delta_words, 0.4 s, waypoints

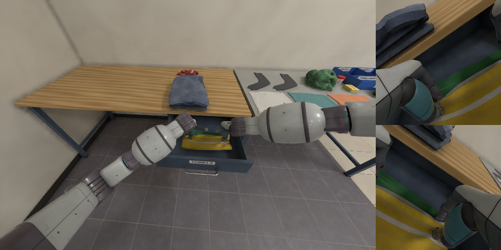R 225 626 511, -1 100 1, 8 -1 100, 2, tips 22 44 153, 31 65 155, 6 69 154. L 19 629 535, 0 100 1, -8 1 -100, 4, tips 20 -42 153, 27 -66 155, 5 -66 154. Base. Head 5 45. Camera 1328, 0 71 71, 100 0 0

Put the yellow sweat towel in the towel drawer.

R up 1 away 6 tipaway 1 open 44t500480500i499526499m500522500 L away 6 tipaway 1 open 43t501517500i503474499m501476501 B500500500
